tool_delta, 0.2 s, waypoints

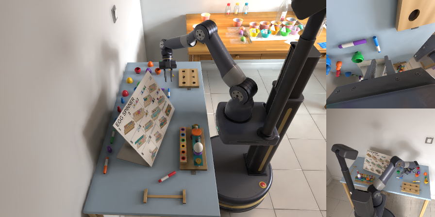R -4 868 1149, 3 78 -63, 100 -1 5, 25. Base. Camera 957, -3 70 71, 100 5 0

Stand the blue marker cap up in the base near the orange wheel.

R513498511505498505500 B500500500
